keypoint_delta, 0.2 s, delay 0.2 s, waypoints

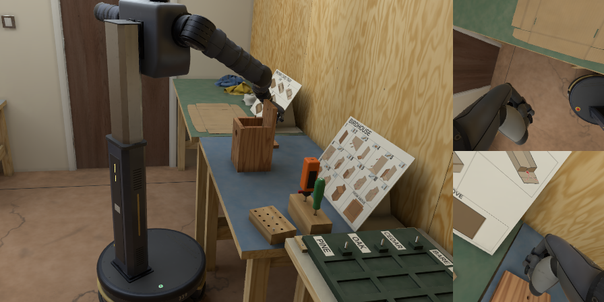R 286 645 1913, 0 100 0, 99 0 17, 0, tips 21 44 80, 18 48 125, 6 43 75, -10 40 66, -22 38 59. L -355 467 2115, -32 74 -59, -16 -65 -74, 0, tips 21 -44 80, 18 -48 125, 6 -43 74, -10 -40 66, -22 -39 60. Base. Camera 723, 2 39 92, 100 -6 0

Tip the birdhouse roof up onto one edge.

R498527503500500500500500501t501500500i500501500m500500500r500500501l500500500 L544504479471492510481494504t500500500i500500500m500500500r500500499l500500501 B501500500
